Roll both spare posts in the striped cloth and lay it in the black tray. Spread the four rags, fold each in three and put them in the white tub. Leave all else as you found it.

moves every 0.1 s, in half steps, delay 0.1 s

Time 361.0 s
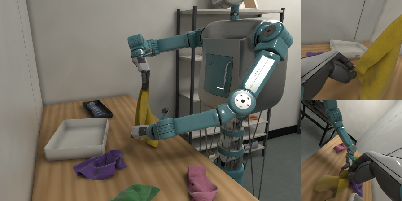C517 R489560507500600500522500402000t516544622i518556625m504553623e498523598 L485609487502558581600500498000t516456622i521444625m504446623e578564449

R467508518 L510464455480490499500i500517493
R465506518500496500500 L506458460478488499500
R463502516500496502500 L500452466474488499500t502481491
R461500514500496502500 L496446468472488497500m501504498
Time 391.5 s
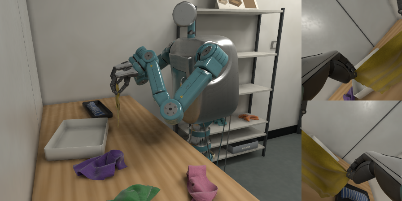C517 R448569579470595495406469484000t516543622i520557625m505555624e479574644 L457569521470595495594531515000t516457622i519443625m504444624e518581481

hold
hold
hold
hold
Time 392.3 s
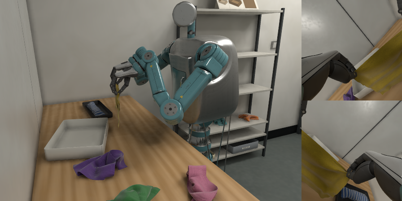C517 R448569579470595495406469484000t516543622i520557625m505555624e479574644 L457569521470595495594530515000t516457622i519443625m504444624e518581480

hold
hold
hold
R500498494e492488500 L498498494
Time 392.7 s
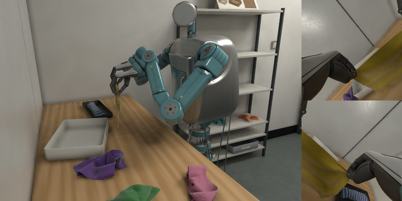C517 R448569579470595495406469484000t516543622i520557625m505555624e479574644 L457569521470595495594530515000t516457622i519443625m504444624e518581480

R496490468e458440496 L492492468
R491482440500502500500e431402480 L485484439500502502500
R486480423500506500500e433400451 L480480419500504502500
R484480415e452424430 L475480413500504500500
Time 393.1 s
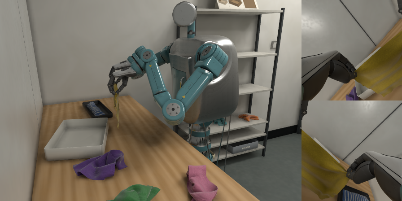C517 R446567571470595495406469485000t516543622i520557625m505555624e472564642 L455567513470595495594531515000t516457622i519443625m504444624e520581476

R478482417500504500500e470454423 L468480418500504500500
R470486425500504500500e484474427 L460484424500506502500
R459492438500504500500e491484444 L451492436
R448496455498504500500 L443496451498504502500
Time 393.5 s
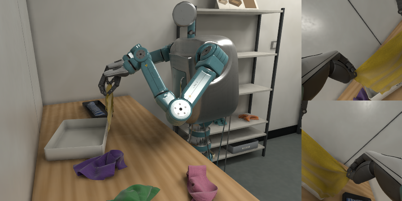C517 R442564556470595497405470488000t516543622i520557625m505555624e464552627 L449564498470595496594531511000t516457622i519443625m504444624e523577467

R432506471 L430506470
R421516484 L419516482500500500500
R415528490 L415528490
R416538496 L418536496
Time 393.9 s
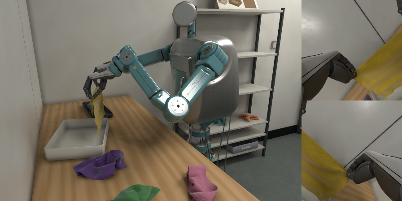C517 R427566548470595497405470490000t516543622i520557625m505555624e464551622 L432566490470595497595531510000t516457622i519443625m504444624e520574466

R430544500e502508508 L432544500
R446550501 L446548499
R460558498 L460556498
R468564498 L470564498
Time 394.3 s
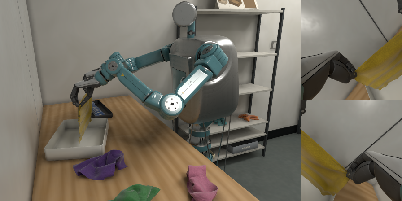C517 R413575548470595497405470490000t516543622i520557625m505555624e464552623 L419575489470595497595531510000t516457622i519443625m504444624e516573471

R470564498500500502500 L472566497498500504500
R470560498500500504500 L470562498
R466556498498500508500 L464556498500500506500
R458552496499500510500e508514492 L458552496501500510500
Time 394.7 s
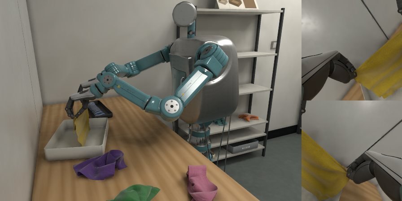C517 R407586547469595497405469490000t516543622i520557625m505555624e466558622 L413586489468595496594532510000t516457622i519443625m504444624e516576474

R448550495499500510500e505510484 L448550495499500512500
R436546493499500512500e505508474 L438546493499500512500
R434546493499500512500e506508466 L431544492499500512500
R434542493499500512500 L433540491499500512500
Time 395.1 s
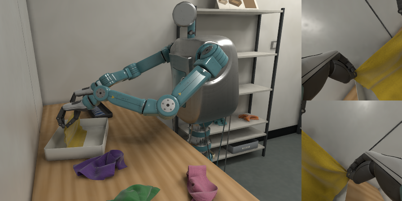C517 R397597546462593497408462491000t516543622i520557625m505555624e467561618 L402597488462592496592538510000t516457622i519443625m504444624e513576479

R448538495499498510500 L446536493499500512500
R462536496499500510500 L462534496499500510500
R480530497499500510500 L480530497498500508500
R494528498498500508500 L494526500498500508500
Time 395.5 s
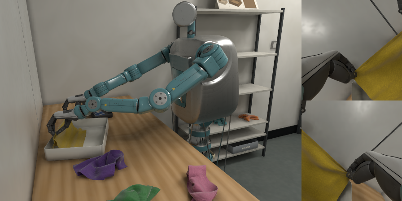C517 R384606545455589496411455491000t516543622i520557625m505555624e469562610 L390606487454589495588546509000t516457622i519443625m504444624e506570486

R502522500498500506500 L502522500498500508500
R506518502498500506500 L506520502
R506512500 L506512500500500504500
R504506500 L504504500500500502500
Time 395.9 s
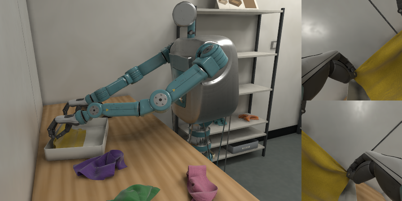C517 R384610545451587495413451491000t516543622i520557625m505555624e471565609 L390610487451587495586550509000t516457622i519443625m504444624e507572488

hold
R500500500 L500500500
hold
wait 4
R506504504500500502500 L510504503
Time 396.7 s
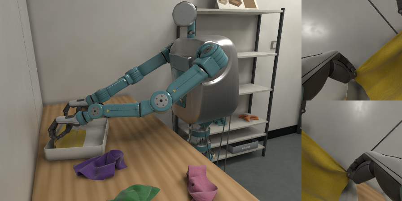C517 R385611545451587495414450491000t516543622i520557625m505555624e471565609 L391610487450586495586550509000t516457622i519443625m504444624e507573488

R512508507 L522508507500500502500
R517514509500500502500 L531514510500500504500
R518514509500500504500 L533514510
R521518511500500504500 L534518508498500504500
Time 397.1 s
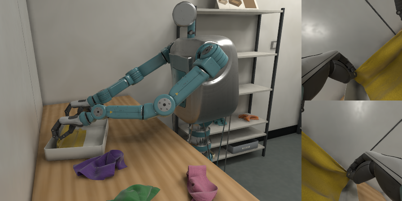C517 R387612546450586495414449491000t516543622i520557625m505554624e472567611 L394612488449586495585551509000t516457622i519443625m504444624e512578487

R525518511498500504500 L534518508
R528522509498500504500 L534522508500500504500
R532522506500500506500e509516518 L534522506500500506500
R534524504500500506500e509516514 L534524504498500506500
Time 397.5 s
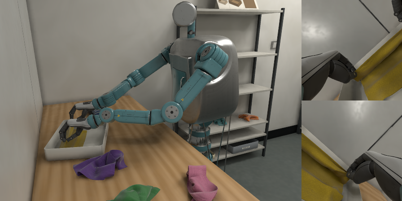C517 R392616548447584494416447491000t516543622i520557625m505555624e474571615 L401615490447584494584554508000t516457622i519443625m504444624e520585487

R534524502500500506500 L532524502498500506500
R530524502 L528524501500500504500
R524522503500500502500 L526522503500500504500
R520520503 L520520501
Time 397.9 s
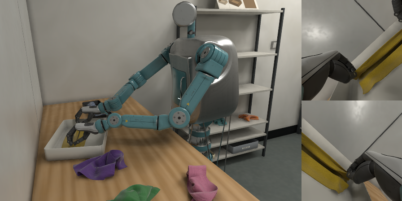C517 R399621549444582494418443491000t516543622i520557625m505555624e476575618 L408620490444582494582557508000t516456622i519443625m504444624e527591488

R518518501 L518518503
R514516501 L514516501
R512514501 L510514501
R506508502 L506508502
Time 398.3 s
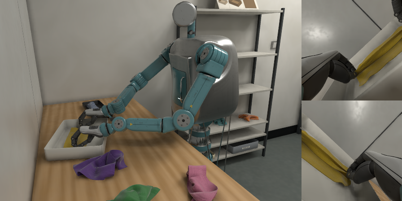C517 R402624549443582494418443491000t516543622i520557625m505555624e478577619 L412624491442582494581558508000t516456622i519443625m504444624e531594489

L502504500
hold
hold
hold
hold
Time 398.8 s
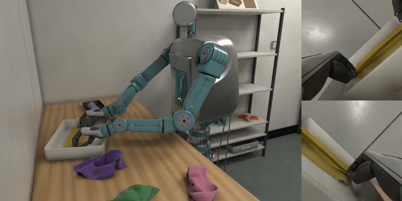C517 R403625549443582494418443491000t516543622i520557625m505555624e478578619 L413625491443582494581558508000t516456622i519443625m504444624e532594490

hold
R500500498 L502500500
hold
L502500498
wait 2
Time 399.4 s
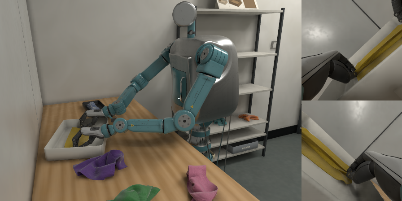C517 R403625549443582494418443491000t516543622i520557625m505555624e478578618 L413625491443582494581558508000t516456622i519443625m504444624e532594489

hold
R504502500500500502500 L504502500
R506504502498500504500 L506504502500500502500
R510506501498500504500 L508506502500500504500
R510506501500500506500 L510506501500500506500
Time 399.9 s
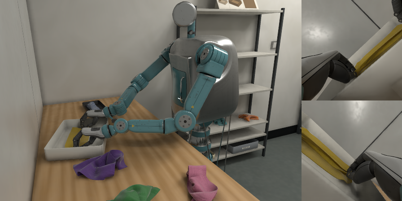C517 R404626549442581494419442492000t516543622i520557625m505555624e479578619 L414626491442581494581558508000t516456622i519443625m504444624e533595490

R510506501500500506500 L512506501498500506500
R510506501500500506500 L510506501498500506500
R510506501500500504500 L508506502500500506500
R508506502500500504500 L508506502500500504500
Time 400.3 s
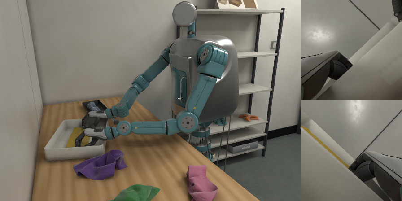C517 R406627549439579494422438491000t516543622i520557625m505555624e480580619 L416627491438579493578562508000t516456622i519443625m504444624e536597492

hold
R502502500
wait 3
R498500500t502517493i500484494m500495498 L498500500t501486495i501513495m501503499
R496498500t500507497i500492497m500499499 L498498498t501489496i501511496m501502499
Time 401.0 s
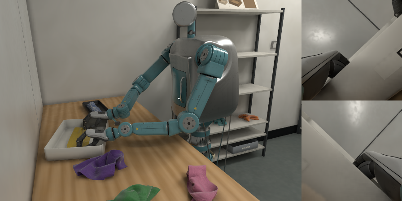C517 R407627549438578494423437492000t516543622i520557625m505555624e481580619 L417627491437578493577563508000t516456622i519443625m504444624e537597493

Rt499495501i500500499m500503500 L496498498t500493498i501508497m500501500
R496498500t498491502i500503500m500504501 L496498500t499503500i500502499m500499500
R496498500t499487502i500506500m499508501 L496498500t498511502i500496500m500495501
R496496498t499489502i500505501m499505501 L496496500t498510502i500497500m500497501
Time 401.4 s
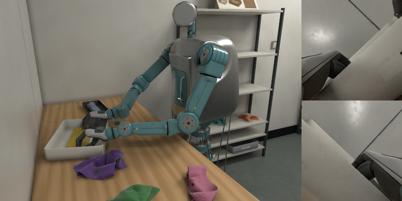C517 R406627549438578494423437491002t516540623i521557625m505557624e481580619 L416627491437578493577563508000t517457623i521443625m504443624e536597493

Rt499486501i500506500m500506500 Lt499512502i500492501m500493501
R498500500t499487501i500502500m500502500 L498498500t500508501i500497501m500498501
R502500500500500492500t500486501i500503500m500503500 L502496498502500494500t500511500i500495500m500495500
R508496502501500486500t500486501i500503500m500503500 L508494500501500486500i500499500m500499500
